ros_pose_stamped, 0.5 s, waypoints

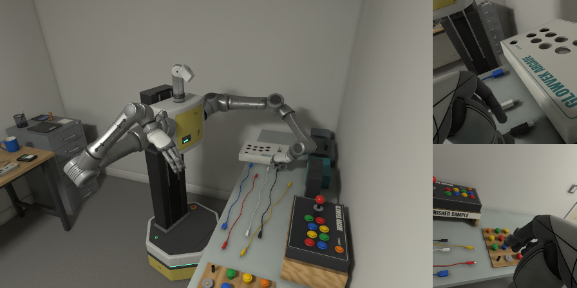R 381 -381 333, 18 18 -97, 94 -33 11, 104, tips 9 -10 133, 25 112 135, 7 113 135, -11 113 131. L 564 269 33, -9 28 -96, 95 32 0, 9, tips 17 -33 122, 18 -68 123, 7 -47 80, -11 -43 72. Base. Camera 1080 -1024 904, -53 71 -47, 80 60 -1
right_pose: {position: {x: 0.3814, y: -0.3815, z: 0.3334}, orientation: {x: -0.806, y: -0.579, z: -0.126, w: 0.019}}
right_gripper: {position: 0.1037}
right_thumb: {thumb_x: 0.0088, thumb_y: -0.0100, thumb_z: 0.1331}
right_index: {index_x: 0.0249, index_y: 0.1123, index_z: 0.1349}
right_middle: {middle_x: 0.0065, middle_y: 0.1127, middle_z: 0.1353}
right_ring: {ring_x: -0.0114, ring_y: 0.1131, ring_z: 0.1313}
left_pose: {position: {x: 0.5636, y: 0.2690, z: 0.0334}, orientation: {x: -0.576, y: -0.804, z: -0.086, w: 0.121}}
left_gripper: {position: 0.0088}
left_thumb: {thumb_x: 0.0167, thumb_y: -0.0326, thumb_z: 0.1219}
left_index: {index_x: 0.0184, index_y: -0.0684, index_z: 0.1233}
left_middle: {middle_x: 0.0066, middle_y: -0.0468, middle_z: 0.0805}
left_ring: {ring_x: -0.0108, ring_y: -0.0434, ring_z: 0.0718}
base: {forward: 0.0000, left: 0.0000, turn_left: 0.000}

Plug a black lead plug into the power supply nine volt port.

right_pose: {position: {x: 0.3814, y: -0.3814, z: 0.3331}, orientation: {x: -0.806, y: -0.579, z: -0.126, w: 0.019}}
right_thumb: {thumb_x: 0.0088, thumb_y: -0.0099, thumb_z: 0.1331}
left_pose: {position: {x: 0.5562, y: 0.2642, z: 0.0027}, orientation: {x: -0.576, y: -0.804, z: -0.086, w: 0.121}}
left_gripper: {position: 0.0087}
left_thumb: {thumb_x: 0.0164, thumb_y: -0.0325, thumb_z: 0.1218}
left_index: {index_x: 0.0183, index_y: -0.0686, index_z: 0.1232}
left_middle: {middle_x: 0.0065, middle_y: -0.0472, middle_z: 0.0797}
left_ring: {ring_x: -0.0108, ring_y: -0.0434, ring_z: 0.0719}
base: {forward: -0.0001, left: -0.0001, turn_left: 0.000}
